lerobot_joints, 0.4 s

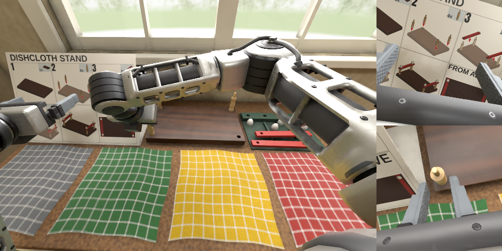R joints 94 9 -96 97 60 -95 107, 495 -8 103, 54 -20 -82, -35 -94 0, 30. L joints 19 10 0 136 15 -76 3, 507 202 216, 96 -17 -21, -18 -98 0, 110. Torso joints 308. Base. Head -18 42. Camera 120 -26 407, 71 -23 -67, -31 -95 0
{"right_j1.pos": 94.3, "right_j2.pos": 9.5, "right_j3.pos": -96.0, "right_j4.pos": 96.7, "right_j5.pos": 60.1, "right_j6.pos": -95.0, "right_j7.pos": 107.3, "right_grip.pos": 27, "left_j1.pos": 19.3, "left_j2.pos": 9.7, "left_j3.pos": -0.5, "left_j4.pos": 135.6, "left_j5.pos": 15.0, "left_j6.pos": -75.6, "left_j7.pos": 2.7, "left_grip.pos": 100, "t1.pos": 307.5, "forward.pos": 0.0, "left.pos": 0.0, "turn_left.pos": 0.0, "pan.pos": -18.0, "tilt.pos": 42.1}

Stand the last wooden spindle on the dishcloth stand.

{"right_j1.pos": 95.3, "right_j2.pos": 9.1, "right_j3.pos": -94.8, "right_j4.pos": 97.7, "right_j5.pos": 61.4, "right_j6.pos": -96.9, "right_j7.pos": 107.9, "right_grip.pos": 27, "left_j1.pos": 19.2, "left_j2.pos": 9.7, "left_j3.pos": -0.5, "left_j4.pos": 135.6, "left_j5.pos": 15.0, "left_j6.pos": -75.6, "left_j7.pos": 2.7, "left_grip.pos": 100, "t1.pos": 307.9, "forward.pos": 0.0, "left.pos": 0.0, "turn_left.pos": 0.0, "pan.pos": -18.0, "tilt.pos": 42.0}
